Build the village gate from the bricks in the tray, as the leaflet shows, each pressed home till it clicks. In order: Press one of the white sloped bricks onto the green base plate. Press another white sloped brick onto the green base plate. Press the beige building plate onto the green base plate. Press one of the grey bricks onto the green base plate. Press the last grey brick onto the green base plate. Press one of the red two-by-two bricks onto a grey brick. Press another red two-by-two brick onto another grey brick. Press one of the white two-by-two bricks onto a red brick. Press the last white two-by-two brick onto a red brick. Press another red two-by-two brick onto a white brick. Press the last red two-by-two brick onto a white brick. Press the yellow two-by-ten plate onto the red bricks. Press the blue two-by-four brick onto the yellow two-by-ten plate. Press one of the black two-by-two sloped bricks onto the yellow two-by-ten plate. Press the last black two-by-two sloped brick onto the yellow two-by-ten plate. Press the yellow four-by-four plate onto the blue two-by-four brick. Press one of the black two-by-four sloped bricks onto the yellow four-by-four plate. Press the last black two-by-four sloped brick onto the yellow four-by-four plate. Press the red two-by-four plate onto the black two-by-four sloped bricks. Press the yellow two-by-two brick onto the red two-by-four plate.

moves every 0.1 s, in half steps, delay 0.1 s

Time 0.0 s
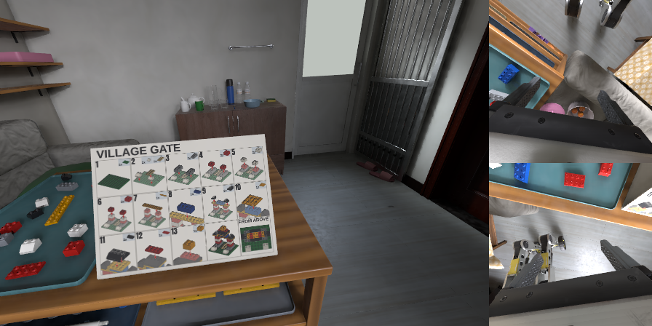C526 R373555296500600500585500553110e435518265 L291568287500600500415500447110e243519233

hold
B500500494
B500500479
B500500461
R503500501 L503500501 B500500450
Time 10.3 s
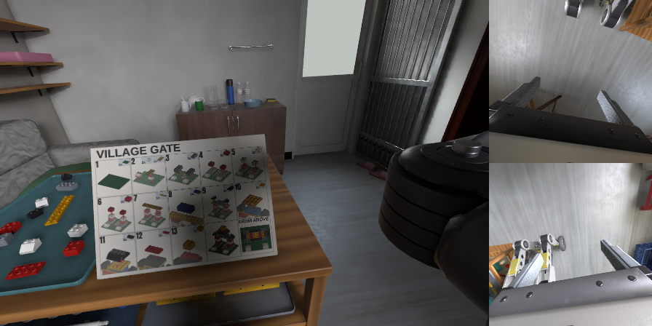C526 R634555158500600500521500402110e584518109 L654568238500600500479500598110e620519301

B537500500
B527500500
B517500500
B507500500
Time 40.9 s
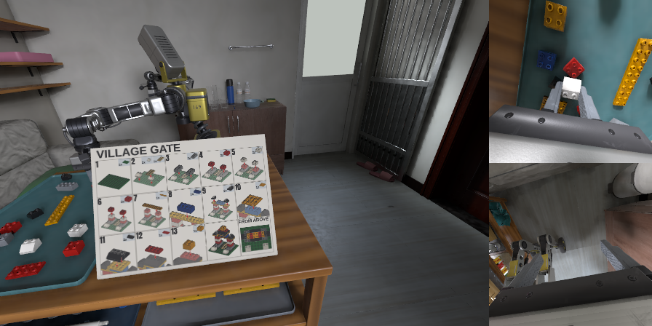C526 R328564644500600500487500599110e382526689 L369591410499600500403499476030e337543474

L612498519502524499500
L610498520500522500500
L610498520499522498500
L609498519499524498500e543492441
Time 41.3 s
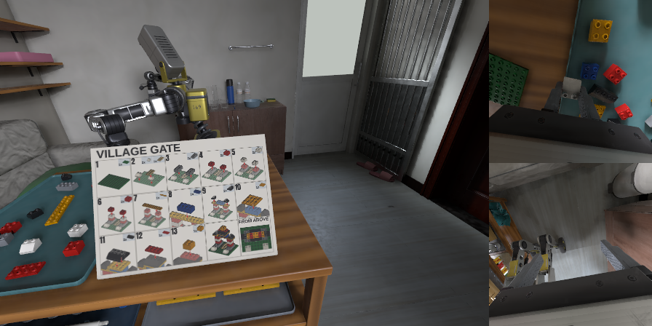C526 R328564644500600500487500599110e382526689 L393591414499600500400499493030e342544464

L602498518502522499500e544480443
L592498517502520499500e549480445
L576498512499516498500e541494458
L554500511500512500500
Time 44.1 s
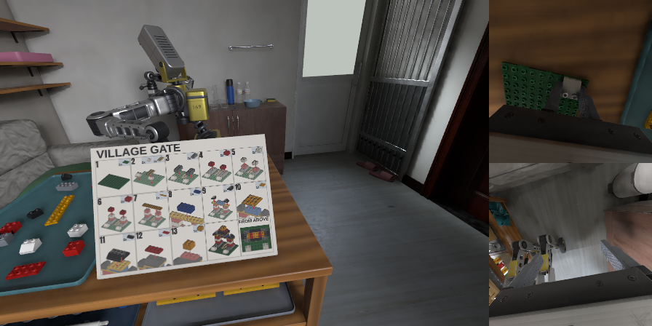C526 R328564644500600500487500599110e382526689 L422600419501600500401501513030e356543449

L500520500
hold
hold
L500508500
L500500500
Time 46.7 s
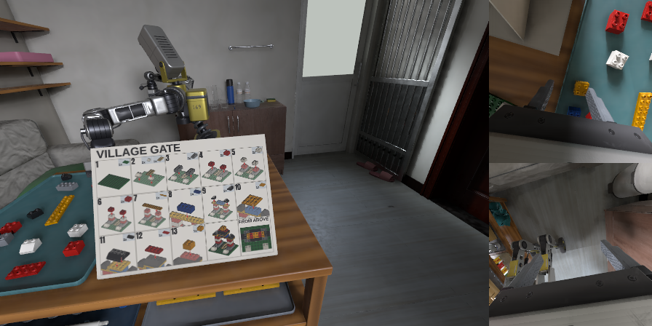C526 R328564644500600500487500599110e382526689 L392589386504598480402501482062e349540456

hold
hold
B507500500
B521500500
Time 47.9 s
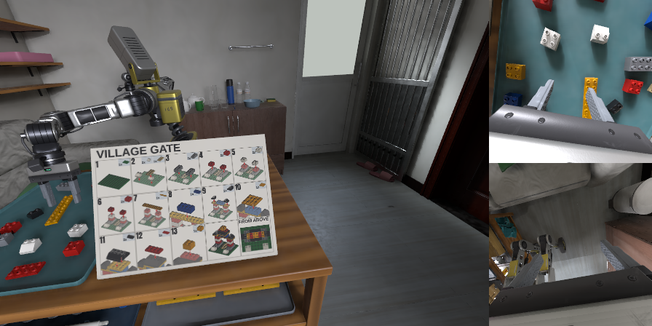C526 R288564639500600500487500599110e344526684 L352589381504598480402501482062e311540451

B514500500
hold
hold
L503500477 B501500500
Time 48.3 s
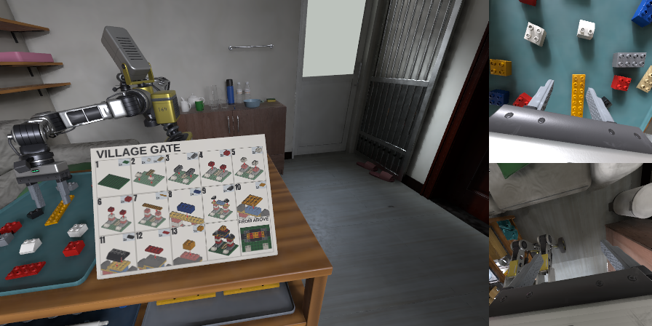C526 R282563638500600500487500599110e336526683 L347589380504598480402501482062e303540450

L505500451
L510500428
L513500414
L515500409
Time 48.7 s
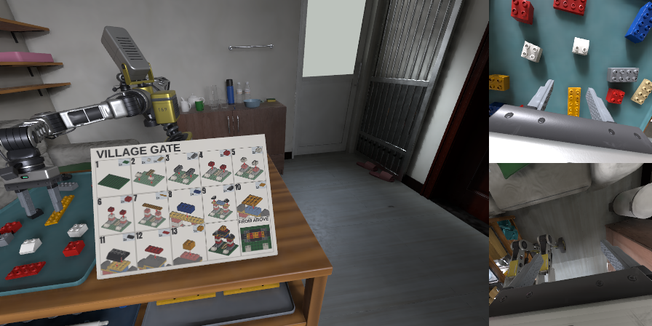C526 R282564638500600500487500599110e336526683 L348589369504598480402501482062e308540444

L511500413498500501500
L510500432
L506500450
L503500473
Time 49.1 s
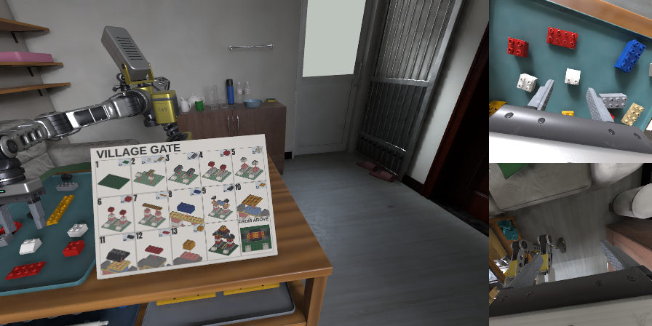C526 R282563638500600500487500599110e336526683 L350589353504598480402501482062e324538433

hold
L499498498
hold
hold
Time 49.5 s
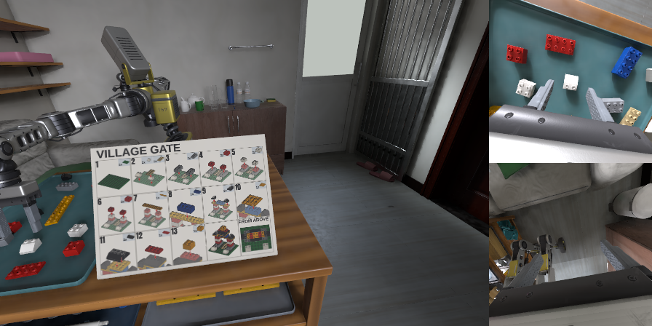C526 R282564638500600500487500599110e336526683 L350589350504598480402500482062e328538431

L499524498499496503500
L496544498499494503500
L498548497500496500500
L499536498
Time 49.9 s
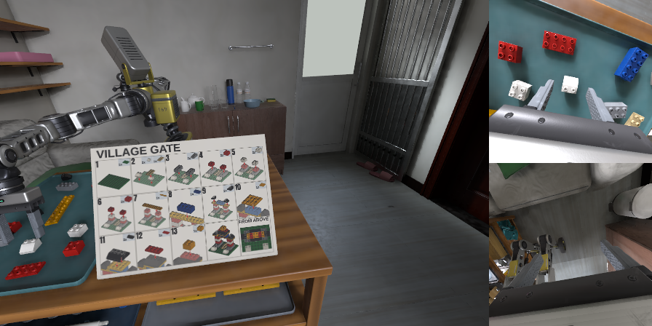C526 R282564638500600500487500599110e336526683 L350594350503598480402499479062e328540431

L500526500
L500518500
L500510500
L500506500
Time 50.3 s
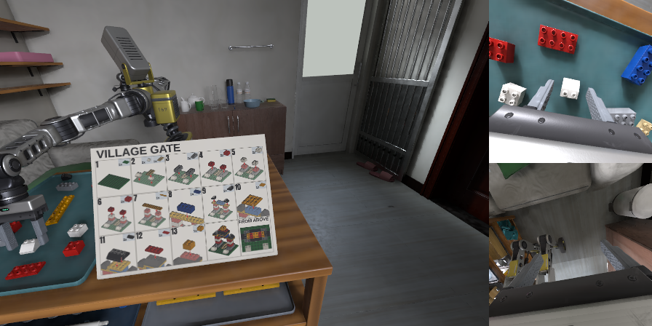C526 R282564638500600500487500599110e336526683 L350600350504598480402499479062e329542431

hold
hold
L500500500500500500460
L500500500500500500460
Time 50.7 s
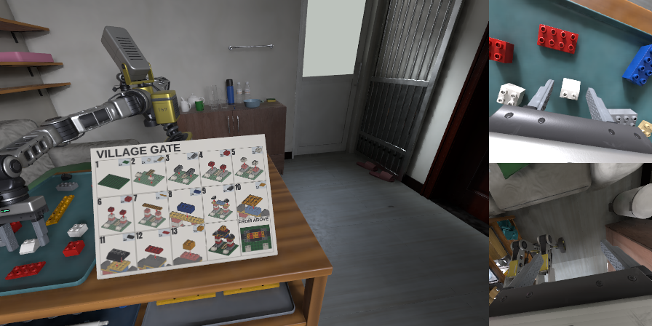C526 R282564638500600500487500599110e336526683 L350600350504598480402500479062e329543431

L500500500500500500460
L500498500500500500469
hold
L500500500
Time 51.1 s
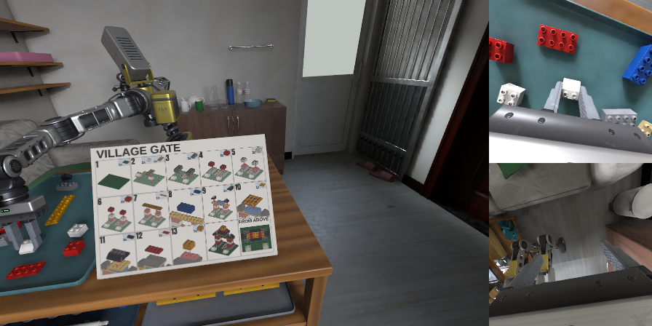C526 R282564638500600500487500599110e336526683 L350600350504598480402500479031e329543431

hold
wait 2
L502476503
L509454511500502500500
L530454536500504500500
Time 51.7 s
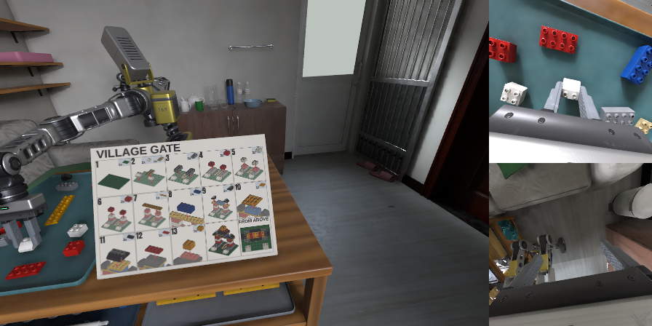C526 R282563638500600500487500599110e336526683 L350597350504598480402500479031e329542431

L552470563500508500500e454494524
L566484580500508500500e456504525
L569494585502508499500
L572498583502510499500
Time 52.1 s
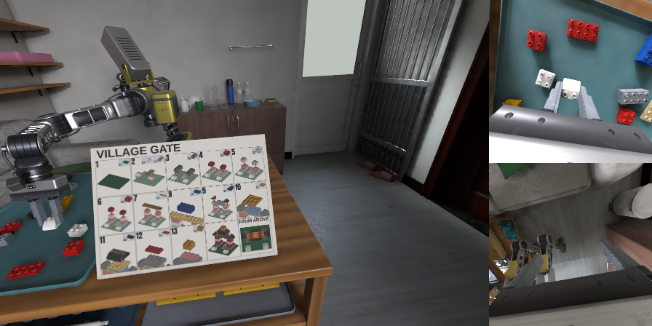C526 R282563638500600500487500599110e336526683 L361591364503598478401499484031e320540435

L578500580502510499500
L582500575502508499500
L586500571502508499500
L592500565502510499500
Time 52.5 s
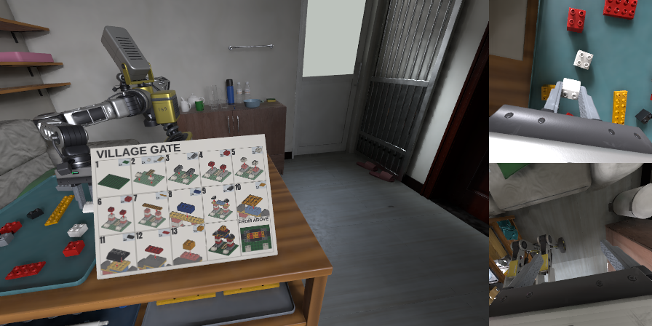C526 R282564638500600500487500599110e336526683 L378591380502598479400500491031e319539436

L595500561500510500500
L596500556500508500500
L598498550500508500500
L598498548502508499500
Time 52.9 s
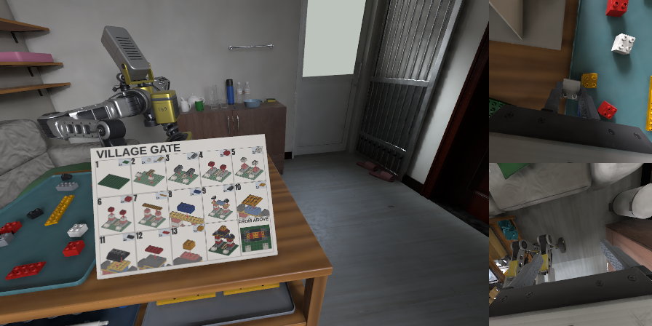C526 R282564638500600500487500599110e336526683 L398590392500598479400500498031e328538431

L598498548502508499500
L598498548500510500500
L599498549500510500500
L599498552500508500500
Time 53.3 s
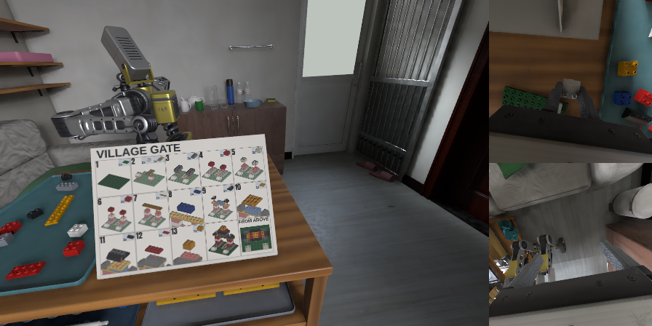C526 R282564638500600500487500599110e336526683 L419590403499598479400500505031e346537425

L595498554499508498500
L588498554499508498500
L578498548500506500500
L563498538502506499500
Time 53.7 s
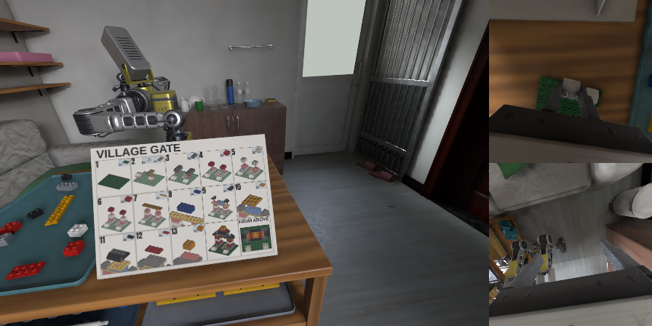C526 R282564638500600500487500599110e336526683 L438590414498598479401500511031e365535424

L545500527
L522500515
L507500505
hold
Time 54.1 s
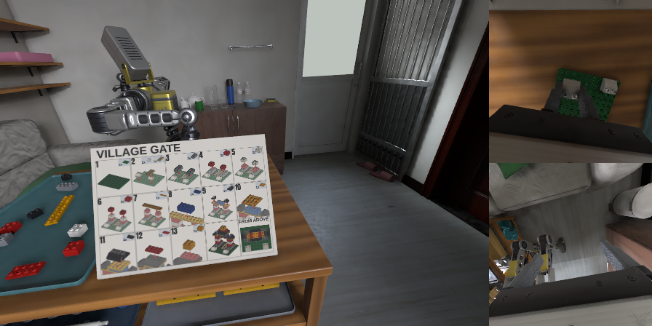C526 R282564638500600500487500599110e336526683 L446590419498598480401500513031e375535426

hold
L499514487498502501500
L497528474
L498534480
L501530493
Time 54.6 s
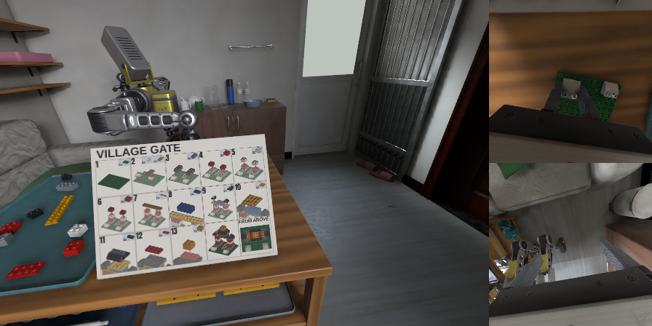C526 R282564638500600500487500599110e336526683 L446592416497598479401500513031e376535426

L500524500
L500518500
hold
hold
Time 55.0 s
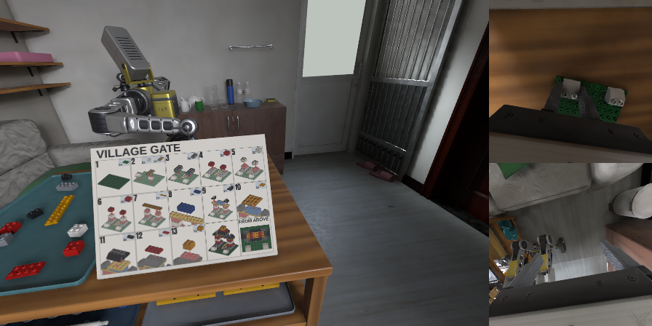C526 R282564638500600500487500599110e336526683 L446598415497598479401500513031e376535426

hold
L500500500
L500502500
hold
hold
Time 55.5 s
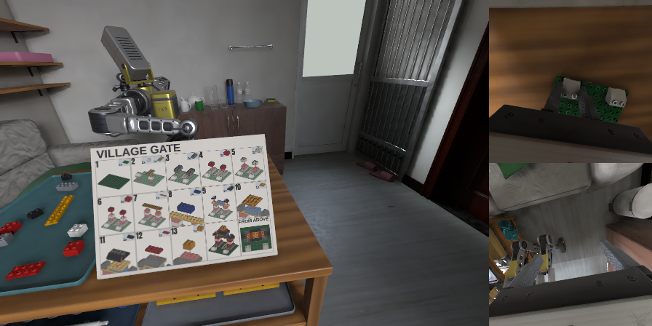C526 R282564638500600500487500599110e336526683 L446598415497598479401500513031e376535426

hold
L501502502
L501504502
L500508500
L500510500
L500518500
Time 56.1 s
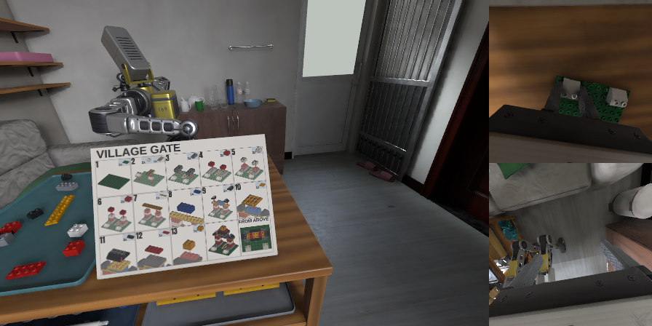C526 R282564638500600500487500599110e336526683 L446599415497598479401500513031e376535426

L499526498
hold
L499528498
hold
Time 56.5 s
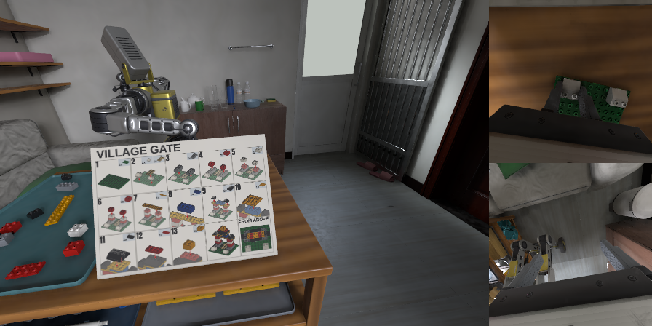C526 R281564639500600500487500599110e336526683 L446599416497598478401500514031e377535426

hold
L500512500
L500496500500500500500
L501482502
L501470502
